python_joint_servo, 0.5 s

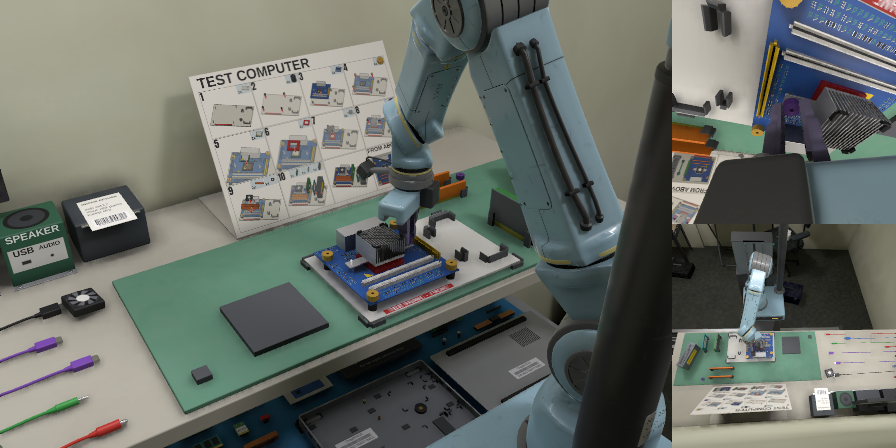R joints -22 24 -34 122 8 47 115, 465 -36 67, 0 0 -100, -46 89 0, 16. Torso joints 466. Base. Camera -257 564 625, 73 -46 -50, -55 -84 -2
arm.servo_j([-0.382, 0.418, -0.587, 2.125, 0.146, 0.813, 2.001])
arm.gripper.move(0.016)
torso.move(0.466)
base.move(0.000, 0.000, 0.000)

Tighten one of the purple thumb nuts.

arm.servo_j([-0.373, 0.419, -0.581, 2.120, 0.142, 0.814, 1.984])
arm.gripper.move(0.031)
